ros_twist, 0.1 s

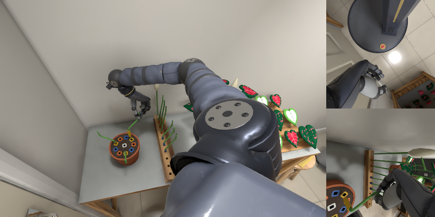R 448 -405 1034, -46 41 -79, -15 -91 -38, 0, tips 13 25 124, 19 41 116, 5 35 96, -9 33 67, -20 34 63. L -96 308 594, -61 52 -59, -40 44 80, 21, tips 15 -29 124, 21 -64 125, 4 -65 125, -12 -65 122, -28 -67 109. Base. Head -56 49. Camera 94 -65 1636, 37 -55 -75, -83 -56 0

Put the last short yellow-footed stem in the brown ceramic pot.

right_twist: {linear: {x: 0.001, y: -0.002, z: -0.026}, angular: {x: -0.06, y: 0.02, z: 0.12}}
right_gripper: {position: 0.000}
right_thumb: {thumb_x: 0.000, thumb_y: 0.000, thumb_z: 0.000}
right_index: {index_x: 0.000, index_y: 0.000, index_z: 0.000}
right_middle: {middle_x: 0.000, middle_y: 0.000, middle_z: 0.000}
right_ring: {ring_x: 0.000, ring_y: 0.000, ring_z: 0.000}
right_little: {little_x: 0.000, little_y: 0.000, little_z: 0.000}
left_twist: {linear: {x: 0.000, y: 0.000, z: 0.000}, angular: {x: 0.00, y: 0.00, z: 0.00}}
left_gripper: {position: 0.021}
left_thumb: {thumb_x: 0.000, thumb_y: 0.000, thumb_z: 0.000}
left_index: {index_x: 0.000, index_y: 0.000, index_z: 0.000}
left_middle: {middle_x: 0.000, middle_y: 0.000, middle_z: 0.000}
left_ring: {ring_x: 0.000, ring_y: 0.000, ring_z: 0.000}
left_little: {little_x: 0.000, little_y: 0.000, little_z: 0.000}
cmd_vel: {linear: {x: 0.000, y: 0.000}, angular: {z: 0.00}}
head: {pan: 0.00, tilt: 0.00}
